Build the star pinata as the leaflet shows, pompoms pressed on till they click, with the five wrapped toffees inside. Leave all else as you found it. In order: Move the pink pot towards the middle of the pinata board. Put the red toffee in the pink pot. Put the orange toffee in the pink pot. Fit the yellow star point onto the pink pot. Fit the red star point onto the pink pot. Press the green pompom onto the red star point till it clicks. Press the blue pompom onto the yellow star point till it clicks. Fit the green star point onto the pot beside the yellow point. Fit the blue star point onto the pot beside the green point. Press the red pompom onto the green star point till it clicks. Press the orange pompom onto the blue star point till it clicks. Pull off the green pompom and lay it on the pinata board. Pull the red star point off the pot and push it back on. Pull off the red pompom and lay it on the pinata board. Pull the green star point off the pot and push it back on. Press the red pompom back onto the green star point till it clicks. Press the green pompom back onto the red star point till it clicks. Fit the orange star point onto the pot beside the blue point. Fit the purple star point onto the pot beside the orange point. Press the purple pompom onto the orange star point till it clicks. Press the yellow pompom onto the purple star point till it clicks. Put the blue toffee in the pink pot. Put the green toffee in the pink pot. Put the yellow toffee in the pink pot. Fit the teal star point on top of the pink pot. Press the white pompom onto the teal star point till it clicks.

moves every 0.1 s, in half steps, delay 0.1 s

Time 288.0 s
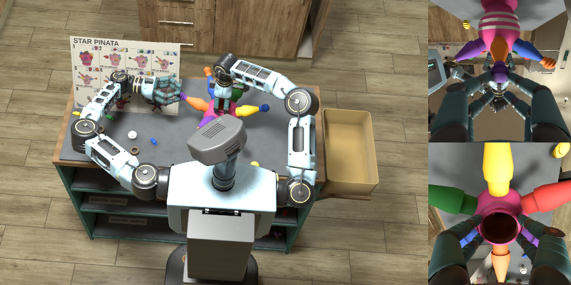C558 R525885527500600500483500401054t519465631i519536631m481535631r481465631e584818480 L482878534599504487513500599022t518519631i519481630m481483630r481514630e410856470

Lt500495499i500507499r500498500
Lt500496499i500506499m500499500r500501500
L512504498499500498500t500497499i500504499m500497501r500503501
Li500503500m500496501r500504501
Lt501498500
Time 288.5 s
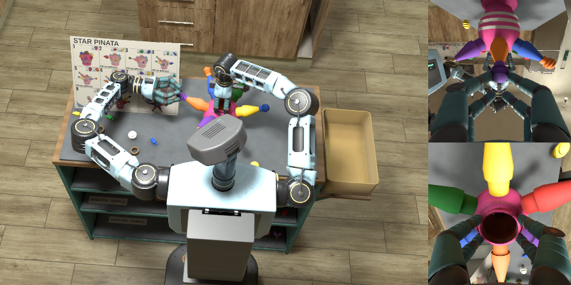C558 R525885527500600500484500401054t519465631i519536631m481535631r481465631e584818480 L482878534599504487513500599022t518519631i519481630m481485630r481512629e410856470

Lt501497500i500504500
L509502497
L508502497
L506500498
L504500499
L502500499t500497499
L502500499i500503499
L502500499r500501500
Lt500498499m500499500
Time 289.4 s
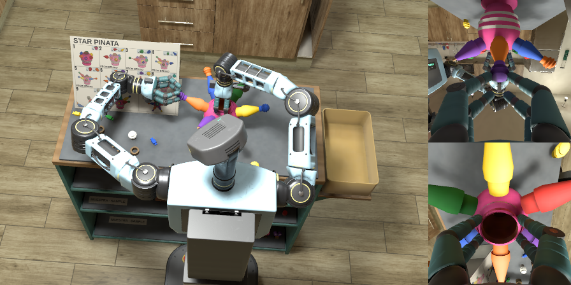C558 R525885527500600500484500401054t519465631i519536631m481535631r481465631e584818480 L482877534599504487513500599022t518519631i519481631m481483630r481515630e410856469

hold
Lt500497499
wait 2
R503510497t500506499i500491499m500491499r500509499 L500500500t500499500i500502500
R503508497t499500500i500499500m500501500r500499500 Lt500501500i500501500e502492506
Rt500498500i500502500m500502500r500498500e496500499 Lt500502500i500498500m500498500r500502500
Rt500496500i500504500m500504500r500496500 Lt500504500i500496500m500495500r500505500e503492503
R501502497t500491500i500509500m500509500r500491500 Lt500510500i500489500m500489501r500513501
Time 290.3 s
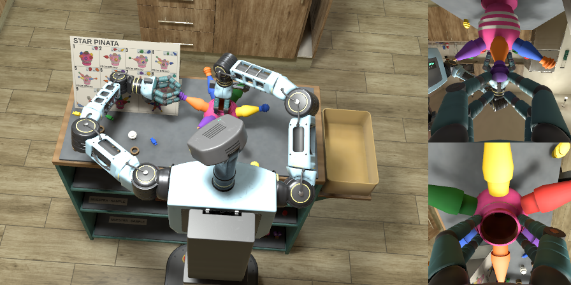C558 R525886527500600500484500401057t519464631i519537631m481537631r481463631e584819479 L481878534599503487513500599024t518521631i519480631m481482630r481516630e410855470

Rt500491500i500510500m500510500 L501498497t500521500i500475499m500477501r500524501
Rt500494500i500506500m500507500r500494500 L490498497t500526500i500473500m500473501r500529501
R503498497i500502500m500502500 L478498499i500480500m500478500r500523500
R503488497 L467498502501500502500
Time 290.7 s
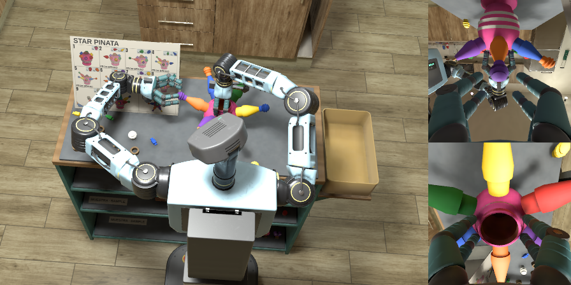C558 R525886527500600500484500401075t519455631i519546631m481545631r481455631e583818480 L481877534599503487513500599063t518540631i519460631m481463632r481536631e410855470

R503476497 L465496502501502502500
R504454494 L479490501502504506500r500503500
R509434490501498502500 L503484497502508512500
R522422473501494504500 L524482496504512522500
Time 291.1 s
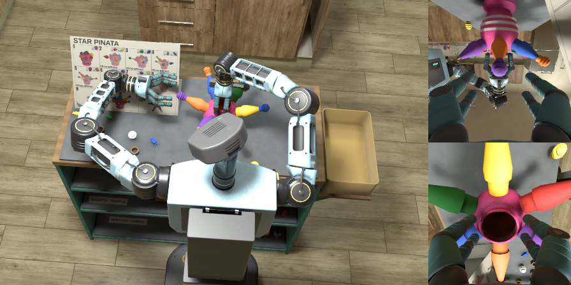C558 R525883527500600500483500401075t519455631i519546631m481545631r481455631e583816479 L476877535599504486514500599083t518550631i519451631m481451631r481549631e409854469

R540420451502490506500 L538482493506516530500
R559424428501484508500 L546482492509520535500
R572434412501480508500 L549482493510522539500
R581452400499478509500 L550482492511524541500
